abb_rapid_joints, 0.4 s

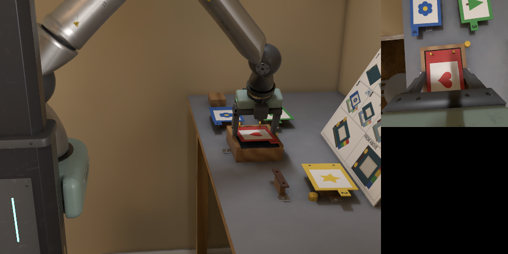R joints 79 40 -3 101 38 41 71, 209 -528 58, 38 -2 -92, -2 -100 1, 91. Torso joints 462. Base. Camera -1010 -226 535, 93 -10 -35, -11 -99 0
MoveAbsJ [78.7,40.0,-3.0,100.6,37.9,41.1,70.8], vmax, fine, tool0;
g_MoveTo 91.1;
Set_torso [461.9];
Set_base [0.0,0.0,0.0];

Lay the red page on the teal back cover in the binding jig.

g_MoveTo 110.0;
